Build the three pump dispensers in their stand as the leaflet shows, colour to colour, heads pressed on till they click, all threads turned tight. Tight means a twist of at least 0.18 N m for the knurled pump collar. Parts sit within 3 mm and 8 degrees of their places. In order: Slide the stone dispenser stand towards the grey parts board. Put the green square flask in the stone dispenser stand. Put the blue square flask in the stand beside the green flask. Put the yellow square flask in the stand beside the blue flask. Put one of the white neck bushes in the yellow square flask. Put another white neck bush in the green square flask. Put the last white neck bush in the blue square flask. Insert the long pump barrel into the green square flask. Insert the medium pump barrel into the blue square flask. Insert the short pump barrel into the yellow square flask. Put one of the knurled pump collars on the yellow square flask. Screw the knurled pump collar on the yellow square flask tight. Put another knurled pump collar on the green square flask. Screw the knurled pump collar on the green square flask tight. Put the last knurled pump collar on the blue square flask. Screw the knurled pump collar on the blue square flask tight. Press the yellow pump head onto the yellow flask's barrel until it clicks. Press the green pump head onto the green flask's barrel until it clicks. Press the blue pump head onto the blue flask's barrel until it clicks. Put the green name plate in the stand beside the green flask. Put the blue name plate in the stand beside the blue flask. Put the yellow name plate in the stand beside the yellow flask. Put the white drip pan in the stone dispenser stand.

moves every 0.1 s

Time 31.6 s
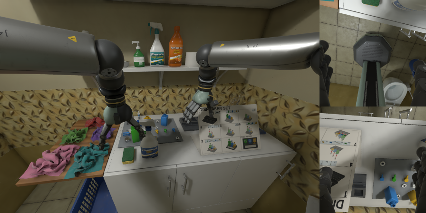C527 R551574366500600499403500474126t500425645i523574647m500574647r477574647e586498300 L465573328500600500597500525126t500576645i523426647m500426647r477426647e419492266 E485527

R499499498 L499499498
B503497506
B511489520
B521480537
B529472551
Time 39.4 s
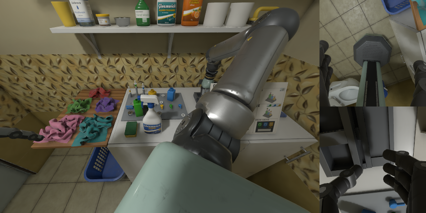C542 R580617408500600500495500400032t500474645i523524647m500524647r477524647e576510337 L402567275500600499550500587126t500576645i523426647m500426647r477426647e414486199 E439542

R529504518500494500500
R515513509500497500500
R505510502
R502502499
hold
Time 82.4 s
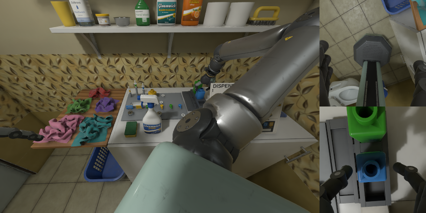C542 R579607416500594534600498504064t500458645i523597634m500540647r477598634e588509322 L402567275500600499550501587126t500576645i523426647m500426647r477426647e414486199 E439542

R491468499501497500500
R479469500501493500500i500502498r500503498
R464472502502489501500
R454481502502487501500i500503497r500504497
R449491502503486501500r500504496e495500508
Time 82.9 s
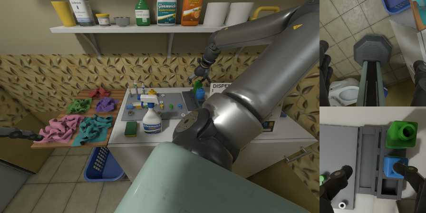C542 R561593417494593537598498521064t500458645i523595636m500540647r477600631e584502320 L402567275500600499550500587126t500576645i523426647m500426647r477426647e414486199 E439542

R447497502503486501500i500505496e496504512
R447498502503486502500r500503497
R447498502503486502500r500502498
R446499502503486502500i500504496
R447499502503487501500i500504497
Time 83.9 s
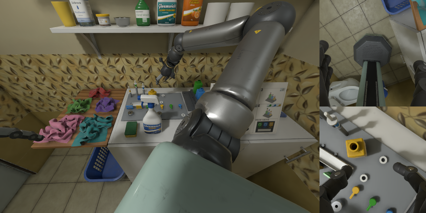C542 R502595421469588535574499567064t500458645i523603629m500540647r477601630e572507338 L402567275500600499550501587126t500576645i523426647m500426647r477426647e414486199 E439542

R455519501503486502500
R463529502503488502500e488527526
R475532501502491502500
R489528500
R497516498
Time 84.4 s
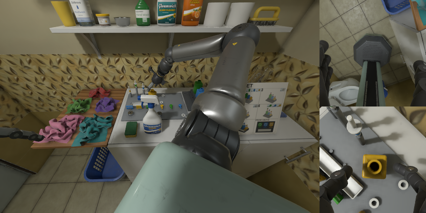C542 R487610422462587532562498578064t500458645i523603629m500540647r477602629e567519349 L402567275500600499550501587126t500576645i523426647m500426647r477426647e414486199 E439542

R500505497
hold
hold
R501501501500503500500
R501504502500506500500
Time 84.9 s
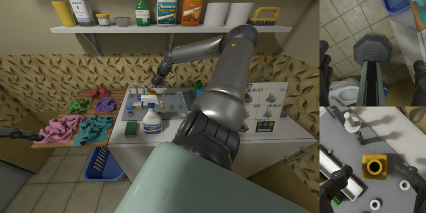C542 R487611423463587534564498576064t500458645i523603629m500540647r477602629e566520350 L402567275500600499550500587126t500576645i523426647m500426647r477426647e414486199 E439542

R500507502500508501500
R501509501500508501500
R501511500
R500513499500502500500
R500513499
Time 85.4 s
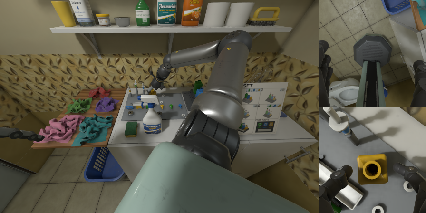C542 R487617424465586536571499570064t500458645i523603629m500540647r477602629e565524353 L402567275500600499550500587126t500576645i523426647m500426647r477426647e414486199 E439542

R501511499
R501506498
hold
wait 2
Rt500502500m500498500
Rt500505500m500495500
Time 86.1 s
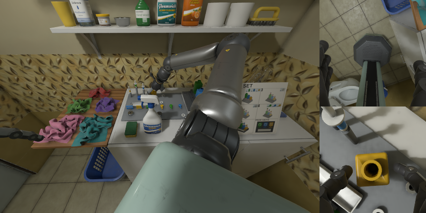C542 R487621424465586537571499570064t500459645i523603629m500540647r477602629e565525353 L402567275500600499550500587126t500576645i523426647m500426647r477426647e414486199 E439542

hold
Rt500505500m500495500
Rt500505500m500495500
Rt500505500m500495500
Rt500505500m500495500
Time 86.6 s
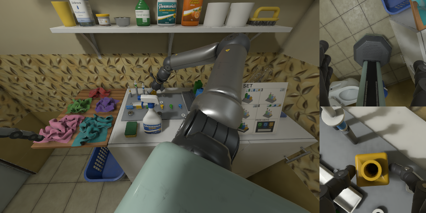C542 R487621424465586537571499570050t500465645i523603629m500532647r477602629e565525353 L402567275500600499550500587126t500576645i523426647m500426647r477426647e414486199 E439542

Rt500505500m500495500
Rt500503499m500496499
Rt500508498i500496503m500487497r500497503
Rt500514496i500494505m500477493r500494505
Rt500516496i500494505m500475492r500494505
R500497499t500517496i500494505m500475492r500494505
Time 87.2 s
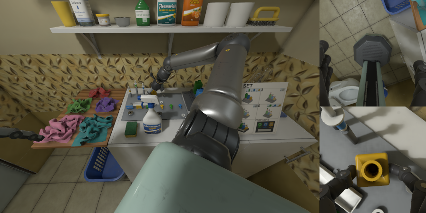C542 R487621424465586537571499570044t500468645i523597634m500530646r477597633e565525353 L402567275500600499550500587126t500576645i523426647m500426647r477426647e414486199 E439542

R500487499i500494505r500494505
R501477499i500493505r500493505
R504475496500504501500i500493504r500493505
R507478493500509501500i500494504r500493504
R509485489500513500500i500493504r500493504
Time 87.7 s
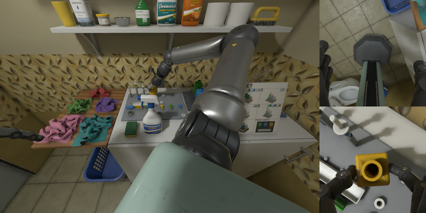C542 R489611422468586540578499563044t500468645i523588640m500530646r477587641e567520350 L402567275500600499550500587126t500576645i523426647m500426647r477426647e414486199 E439542

R511493487500517500500i500493504
R512496487500518500500i500496502r500494503
R512496486500519500500i500497502
R512496486500519500500
R512496486500519500500i500498501r500496502
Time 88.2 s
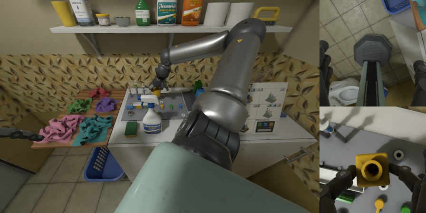C542 R496609416484586548595499532044t500468645i523582644m500530646r477581644e567516348 L402567275500600499550501587126t500576645i523426647m500426647r477426647e414486199 E439542

R512496487500519500500i500500499
R513497487500519500500
R512497486499518499500i500499500
R512496486499518499500i500497501
R512496486500519500500
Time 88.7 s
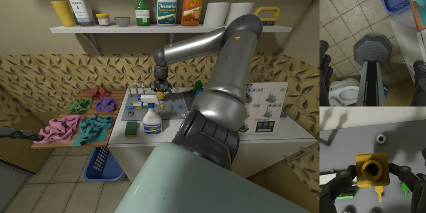C542 R503607409502586550600499497044t500468645i523579644m500530646r477578645e564514349 L402567275500600499550501587126t500576645i523426647m500426647r477426647e414486199 E439542

R512496487500519500500
R512497487500519500500
R513497487500519500500e480484500
R513496487500519500500e473472494
R513496487500519500500e473476495
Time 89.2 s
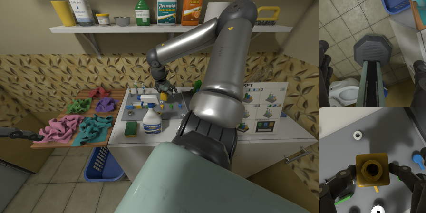C542 R510606402520586547592499462044t500468645i523578645m500530646r477578645e556506348 L402567275500600499550501587126t500576645i523426647m500426647r477426647e414486199 E439542

R513497488499519500500e475480495
R514497490499519500500e478484496
R515497492500519500500
R516498492500519500500e486493499
R516499493499518500500e483490497
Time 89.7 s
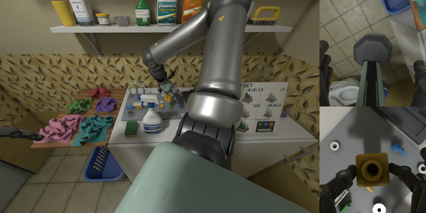C542 R518605397535586536573499432044t500468645i523578645m500530646r477578645e546499346 L402567275500600499550501587126t500576645i523426647m500426647r477426647e414486199 E439542

R516498494499518500500e487494500
R517498495500519500500
R517499495500519500500
R518500495500519500500e494502502
R518499495500519500500e488496499
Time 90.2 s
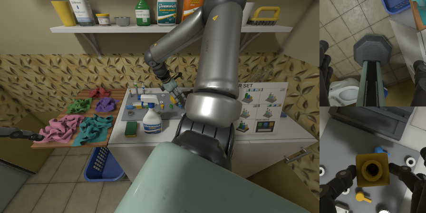C542 R527605395546586521544499410044t500468645i523578645m500530646r477578645e543497346 L402567275500600499550501587126t500576645i523426647m500426647r477426647e414486199 E439542

R517498494500519500500e490497500
R516498494500518500500
R517499495499518500500
R518499496500519500500e495502502
R519500495500519499500e491498500
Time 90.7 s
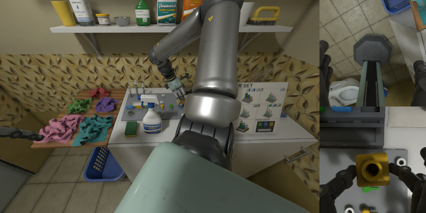C542 R537605392550586504509499400044t500468645i523578645m500530646r477578645e541497346 L402567275500600499550501587126t500576645i523426647m500426647r477426647e414486199 E439542

R518499494500519499500e495500502
R517498495500519500500
R517499495500518500500
R518499495500518500500e498502501
R518499496500519500500e495500501
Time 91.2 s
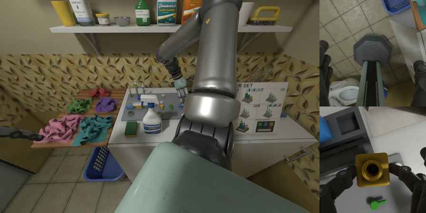C542 R546605390549586486473499404044t500468645i523578645m500530646r477578645e541498347 L402567275500600499550501587126t500576645i523426647m500426647r477426647e414486199 E439542

R518498497500519500500e499504504
R518499499500518500500e502508506
R518500501500518500500e496506506
R518499503500519500500e493506506
R518498504500519500500e497510508
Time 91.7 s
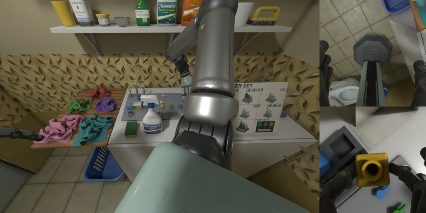C542 R555605391540586469441499419044t500468645i523578645m500530646r477578645e540500349 L402567275500600499550500587126t500576645i523426647m500426647r477426647e414486199 E439542

R518499504500518500500e496512509
R518499505500519500500e493511509
R518499505500519500500e495513510
R519499505500518500500
R519499504500518500500
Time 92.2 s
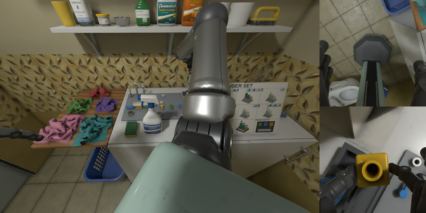C542 R565605394527586457416498445044t500468645i523578645m500530646r477578645e539507354 L402567275500600499550500587126t500576645i523426647m500426647r477426647e414486199 E439542

R518499504500519500500e496516510
R518499504500519500500e495517510
R519499504500518500500
R519499504500518500500
R519499504500519500500
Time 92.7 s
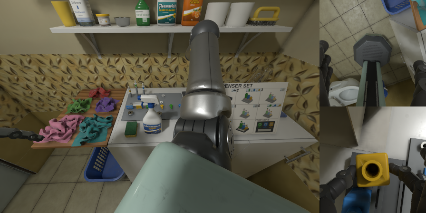C542 R575605397510586450402498478044t500468645i523578645m500530646r477578645e539517360 L402567275500600499550500587126t500576645i523426647m500426647r477426647e414486199 E439542

R517500503500518500500
R513505502501513500500
R508509500501508500500
R504506499500504500500
hold
